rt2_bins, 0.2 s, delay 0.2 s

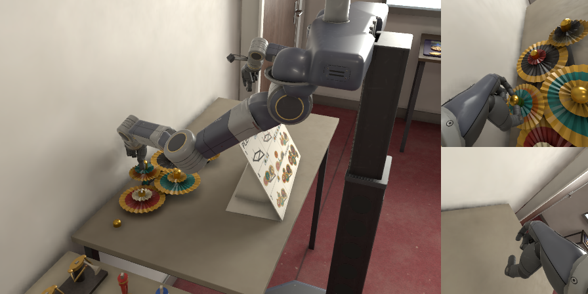R 438 -479 1001, -1 1 -100, 53 -85 -1, 22, tips 17 21 106, 17 73 107, 7 43 74, -10 40 66, -21 39 60. L 631 52 882, 0 0 -100, -51 86 0, 13, tips 18 -27 107, 17 -66 108, 6 -45 63, -10 -43 56, -22 -42 51. Base. Camera -148 1166 1735, 34 -79 -50, -92 -40 0

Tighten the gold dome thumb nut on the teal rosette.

0 128 128 128 128 128 128 196 128 128 128 128 128 128 128 128 128 128 128 128 128 128 128 127 129 128 128 128 176 200 127 128 128 127 127 128 128 128 130 128 128 130 128 128 128 128 128 128
